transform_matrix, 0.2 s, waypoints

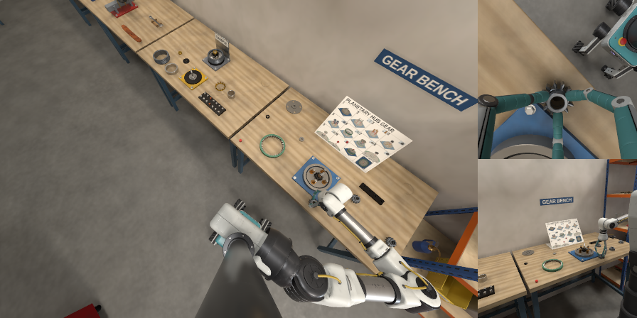R 405 -247 34, 0 0 -100, -14 99 0, 26, tips 0 -20 198, 17 10 199, -16 10 199. Base. Camera 21 24 1124, 29 22 -93, 60 -80 -1
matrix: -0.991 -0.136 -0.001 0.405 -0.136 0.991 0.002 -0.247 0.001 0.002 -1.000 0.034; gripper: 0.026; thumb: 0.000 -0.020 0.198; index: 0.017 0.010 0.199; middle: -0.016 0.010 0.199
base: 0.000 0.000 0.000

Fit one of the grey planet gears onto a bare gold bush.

matrix: -1.000 0.031 -0.001 0.447 0.031 1.000 0.004 -0.253 0.001 0.004 -1.000 0.104; gripper: 0.012; thumb: 0.000 -0.002 0.192; index: -0.007 -0.004 0.189; middle: 0.007 -0.004 0.189
base: 0.000 -0.001 0.000
